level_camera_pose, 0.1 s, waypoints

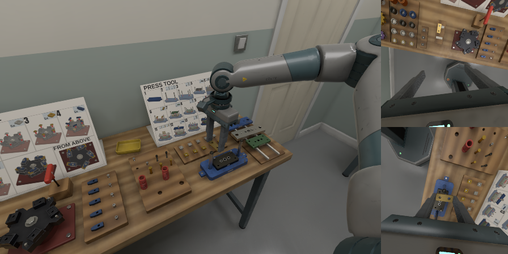R 94 452 490, 0 100 0, -58 0 82, 55. L -502 296 64, 0 100 0, 68 0 74, 128. Base. Camera 1421, 0 61 79, 100 0 0
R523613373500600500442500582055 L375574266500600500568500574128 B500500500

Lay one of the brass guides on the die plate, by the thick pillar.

R527625373500600500448500585045 L375574266501600500568500574128
